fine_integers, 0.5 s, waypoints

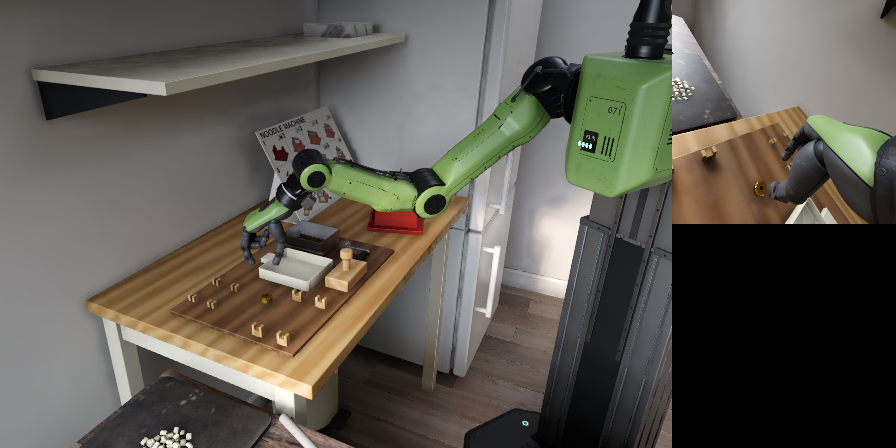R 671 -343 941, 0 0 -100, 87 -49 0, 21, tips 15 22 124, 15 72 126, 7 44 74, -10 40 66. Base. Camera 1014 591 1467, -44 -80 -41, -87 49 0
67079,-34289,94070,27045,15905,-33,2139,1516,2158,12419,1480,7204,12559,666,4391,7405,-991,4014,6618,0,0,0

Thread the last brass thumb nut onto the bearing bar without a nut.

66601,-35174,84616,26965,15971,10,2173,1532,2166,12421,1471,7215,12556,662,4388,7411,-996,4043,6647,-2,0,-1
